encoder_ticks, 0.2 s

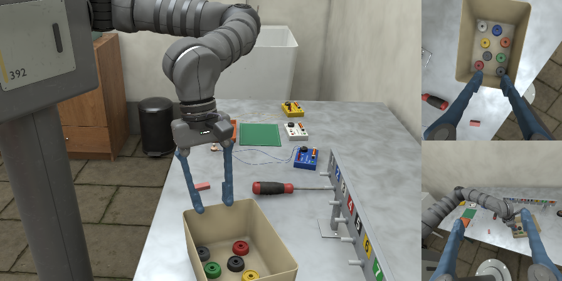R joints 89 40 -25 138 -118 109 15, 348 -62 540, 48 72 -50, 80 -59 -9, 124. L joints 84 25 -89 105 104 -100 -109, 526 29 130, 21 -7 -98, -63 -77 -8, 39. Camera 850 -454 558, -50 74 -46, 83 56 -1
3058,2500,1767,3615,701,3287,2219,124,3003,2334,1030,3239,3230,908,812,39

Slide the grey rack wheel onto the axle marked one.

3058,2500,1767,3615,701,3286,2218,124,2941,2320,1019,3204,3150,948,782,39
